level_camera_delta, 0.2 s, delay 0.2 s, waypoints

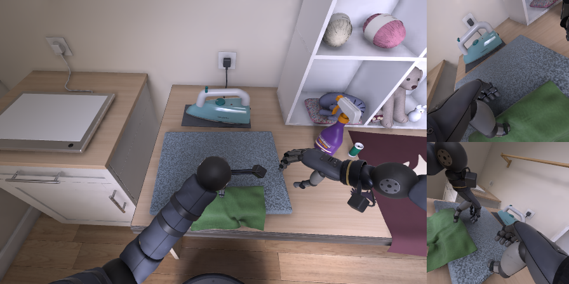R 220 504 297, -37 92 13, -58 -34 74, 43, tips 14 18 124, 21 76 125, 4 76 125, -13 77 122, -27 79 110. L 25 572 311, 5 99 -9, 2 -9 -100, 63, tips 15 -8 124, 21 -86 126, 4 -86 125, -13 -86 122, -27 -89 109. Base. Head 0 50. Camera 1368, 0 77 64, 100 0 0

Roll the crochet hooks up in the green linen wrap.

R501500500500500500499t500500500i500499500m500500500r500500500l500499500 L500500510500500500503t500501500i500499500m500499500r500500500l500500500 B500500500 E500499
